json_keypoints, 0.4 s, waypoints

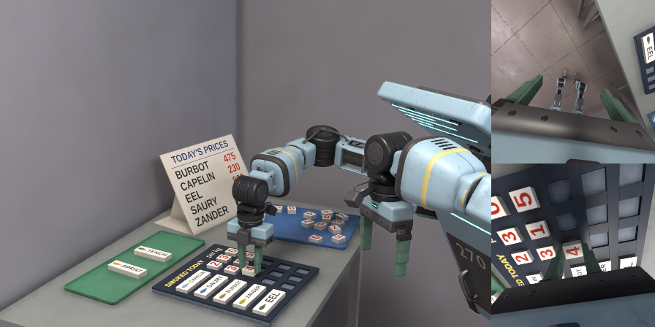R 540 -367 46, 0 1 -100, -67 74 0, 33. L 428 62 249, 0 0 -100, 0 -100 0, 110. Base. Camera 1025 956 741, -32 -90 -28, -94 33 0
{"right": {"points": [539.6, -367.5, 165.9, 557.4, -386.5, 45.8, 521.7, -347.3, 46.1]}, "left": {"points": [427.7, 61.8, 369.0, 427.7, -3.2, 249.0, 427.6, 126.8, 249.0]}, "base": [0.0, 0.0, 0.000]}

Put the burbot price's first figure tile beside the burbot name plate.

{"right": {"points": [539.6, -367.7, 154.2, 555.5, -384.4, 34.2, 523.8, -349.7, 34.3]}, "left": {"points": [427.8, 61.8, 369.0, 427.9, -3.2, 249.0, 427.8, 126.8, 248.9]}, "base": [0.2, -0.1, 0.000]}
